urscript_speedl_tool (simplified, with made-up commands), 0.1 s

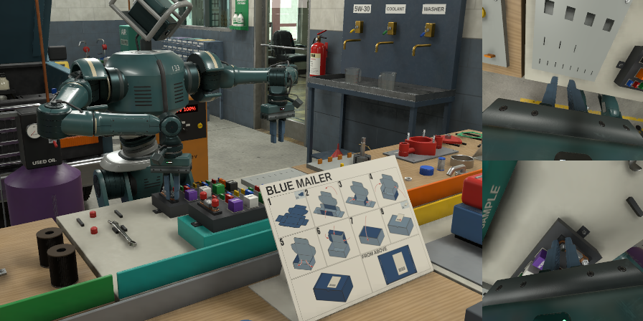R -199 524 1384, 0 100 0, -100 0 7, 13. L 121 434 1680, 0 100 0, -84 0 -54, 20. Base. Camera 1431, 0 29 96, 100 0 0

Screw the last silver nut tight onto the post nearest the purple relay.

right: speedl(in_tool([0.000, 0.000, 0.000, 0.00, 0.00, -0.17]), a=5)
right: rq_move(232)
left: speedl(in_tool([0.000, 0.000, 0.000, 0.00, 0.00, 0.00]), a=5)
left: rq_move(208)
set_base([0.000, 0.000, 0.00])
